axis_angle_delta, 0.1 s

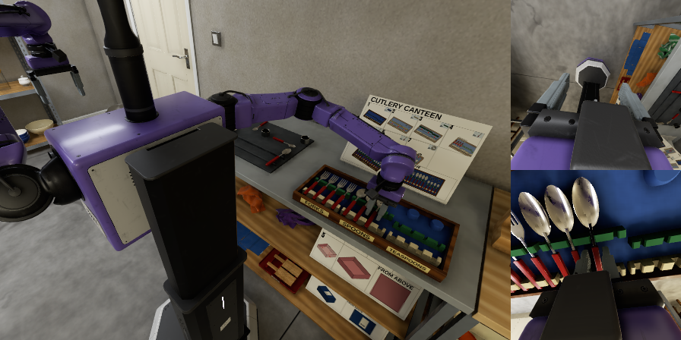R -393 -474 901, 0 0 -100, -100 -1 0, 25. L 523 39 1182, 0 0 -100, 0 -100 0, 94. Base. Camera -465 210 1486, 52 -60 -60, -74 -67 3

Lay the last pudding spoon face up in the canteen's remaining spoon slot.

right position: 0.7 0.0 1.7; rotation: 0.67 -0.70 -0.26 0.2
left position: 0.0 0.0 0.0
base: 0.0 0.0 0.0
